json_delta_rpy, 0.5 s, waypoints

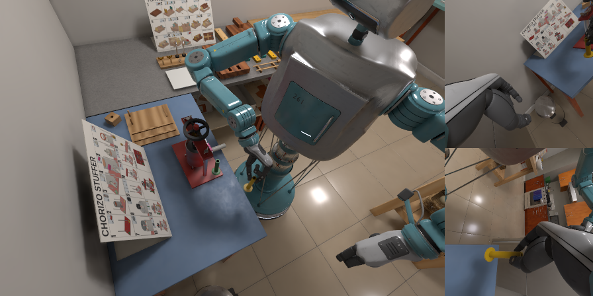R 413 25 196, 47 21 -86, -42 91 0, 1, tips 16 36 123, 16 59 125, 7 44 63. L 449 334 302, 1 1 -100, -90 43 0, 19, tips 15 -23 124, 16 -70 125, 6 -44 74. Base. Camera 754 120 840, -45 -33 -83, -70 71 10

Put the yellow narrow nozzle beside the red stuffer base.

{"right": {"position": {"x": -72.0, "y": -108.6, "z": -0.9}, "rotation": {"roll": -0.4, "pitch": 0.9, "yaw": 1.2}, "grip": 0.00, "thumb": {"thumb_x": 1.4, "thumb_y": 16.3, "thumb_z": -6.2}, "index": {"index_x": 2.8, "index_y": -17.2, "index_z": -6.8}, "middle": {"middle_x": 0.0, "middle_y": 0.7, "middle_z": -0.5}}, "left": {"position": {"x": -0.1, "y": -0.1, "z": 0.2}, "rotation": {"roll": 0.1, "pitch": 0.0, "yaw": 0.0}, "thumb": {"thumb_x": -0.2, "thumb_y": 0.2, "thumb_z": 0.0}, "index": {"index_x": 0.2, "index_y": 0.5, "index_z": -0.1}, "middle": {"middle_x": -0.8, "middle_y": -0.3, "middle_z": -0.5}}, "base": {"forward": 0.0, "left": -0.1, "turn_left": 0.0}}
